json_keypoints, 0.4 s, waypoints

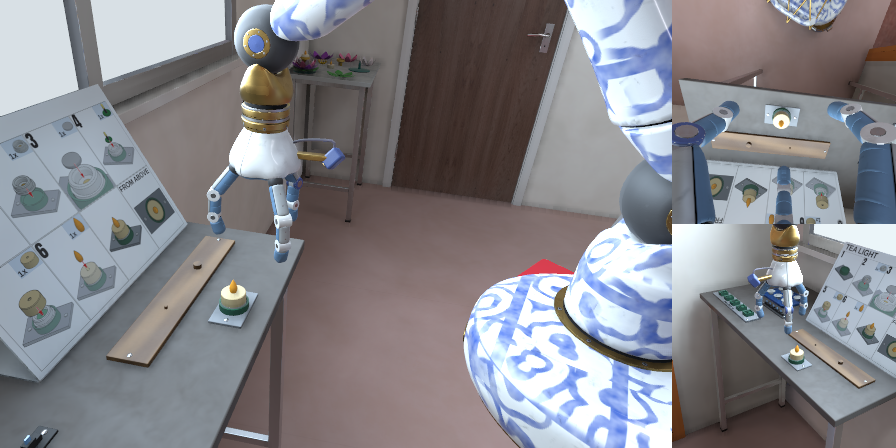R 522 114 153, 1 0 -100, 5 100 0, 110, tips 0 -64 147, 54 31 147, -54 31 147. Camera 172 584 487, 40 -78 -48, -87 -49 8
{"arm": {"points": [521.1, 113.8, 273.1, 518.7, 48.9, 153.2, 525.3, 178.4, 153.1], "thumb": [0.0, -63.8, 147.4], "index": [54.1, 31.3, 147.2], "middle": [-53.9, 31.0, 147.2]}}

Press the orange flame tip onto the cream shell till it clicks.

{"arm": {"points": [521.3, 113.9, 272.8, 518.0, 32.7, 152.9, 526.1, 194.6, 152.8], "thumb": [0.0, -81.8, 146.3], "index": [71.3, 41.1, 146.1], "middle": [-71.0, 40.9, 146.1]}}
